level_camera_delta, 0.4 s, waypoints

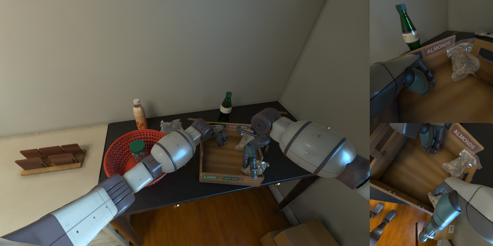R 295 677 403, -3 74 -67, 14 67 73, 119, tips 21 -14 152, 30 130 154, 6 130 155. L 212 754 616, 35 93 -11, -31 1 -95, 0, tips 23 -60 150, 32 -69 155, 7 -51 147. Base. Head 12 44. Camera 1529, 0 69 72, 100 0 0

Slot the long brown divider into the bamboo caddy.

R499492497495501500491t500499500i500499500m499487501 L498527499499500501500t503473486i497525488m500498502 B500500500 E499500
